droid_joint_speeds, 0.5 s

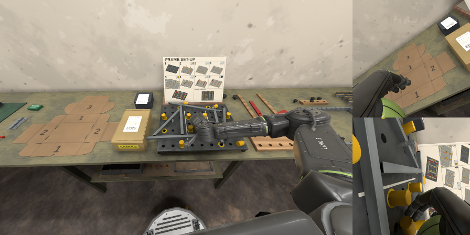R joints 78 47 -106 117 12 -77 56, 517 -226 878, 34 -53 -78, 91 40 13, 31, tips 15 24 124, 24 70 126, 6 70 125, -10 40 66, -22 39 59. L joints 74 108 -34 120 104 -86 20, 303 431 1178, 0 0 -100, -100 0 0, 96, tips 15 12 123, 21 -106 124, 4 -106 125, -13 -107 122, -28 -104 102. Torso joints 419. Base. Head -10 45. Camera 101 -13 1390, 70 -12 -71, -18 -98 0

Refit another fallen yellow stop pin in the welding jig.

[0.00, -0.07, -0.07, -0.01, -0.10, -0.12, 0.04, 0.68, 0.000, 0.000, 0.000, 0.000, 0.000, 0.000, 0.000, 0.000, 0.000, 0.000, 0.000, 0.000, 0.000, 0.000, 0.000, 0.00, 0.00, -0.01, 0.00, 0.00, 0.01, 0.00, 0.00, 0.000, 0.000, 0.000, 0.000, 0.000, 0.000, 0.000, 0.000, 0.000, 0.000, 0.000, 0.000, 0.000, 0.000, 0.000, 0.001, 0.000, 0.000, 0.000, 0.00, 0.00]
